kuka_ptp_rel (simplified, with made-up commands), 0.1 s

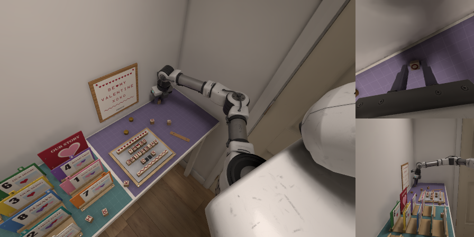R joints 48 91 -97 76 -93 72 -153, 885 -112 30, 21 1 -98, 3 -100 -1, 32. Torso joints 612. Base. Camera 218 287 780, 50 -43 -75, -52 -85 14

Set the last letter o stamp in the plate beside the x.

PTP_REL {A1 -0.04, A2 -0.07, A3 -0.06, A4 -0.04, A5 -0.05, A6 -0.07, A7 0.01}
GRIP(0.0)
